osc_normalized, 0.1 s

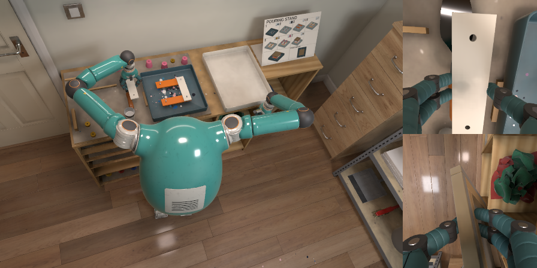R 302 -528 -14, 0 0 -100, 96 27 0, 9, tips 0 -13 144, 12 13 145, -12 12 146. L 503 233 86, 0 0 -100, 21 -98 0, 40, tips 0 29 145, 12 -28 147, -12 -28 146. Base. Camera -519 127 1476, 44 -17 -88, -12 -98 13

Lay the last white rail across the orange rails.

[0.000, 0.000, 0.000, 0.000, 0.000, 0.000, 0.99, 0.000, 0.000, 0.000, 0.000, 0.000, 0.000, 0.000, 0.000, 0.000, -0.040, -0.157, 0.001, 0.000, 0.000, 0.000, 0.60, 0.000, 0.000, 0.000, 0.000, 0.000, 0.000, 0.000, 0.000, 0.000, 0.000, 0.000, 0.000]
